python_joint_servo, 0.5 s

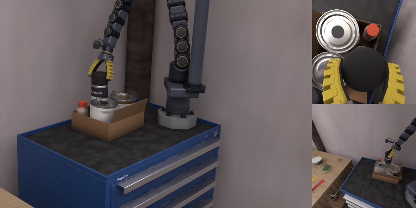R joints 8 5 5 35 -138 -6 -106, 326 40 203, 24 34 -91, 82 -57 0, 62. Camera 323 1797 670, -12 -94 -31, -99 10 7
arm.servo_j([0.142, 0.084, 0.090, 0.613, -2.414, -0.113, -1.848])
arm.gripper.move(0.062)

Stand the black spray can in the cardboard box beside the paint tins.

arm.servo_j([0.142, 0.085, 0.092, 0.613, -2.415, -0.111, -1.851])
arm.gripper.move(0.085)
